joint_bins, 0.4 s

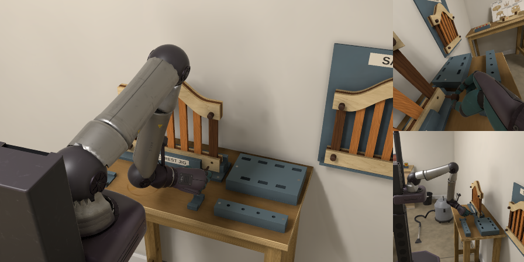R joints 11 74 16 110 42 -78 59, 556 -87 858, 84 -4 -54, -5 -100 0, 5, tips 16 32 124, 16 60 125, 7 45 63, -10 42 56, -22 42 51. Torso joints 783. Base. Camera -539 -475 1761, 79 29 -54, 34 -94 -2

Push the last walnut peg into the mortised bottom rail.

130 130 130 119 127 131 121 0 128 128 128 128 128 128 128 128 128 128 128 128 128 128 128 128 128 128 128
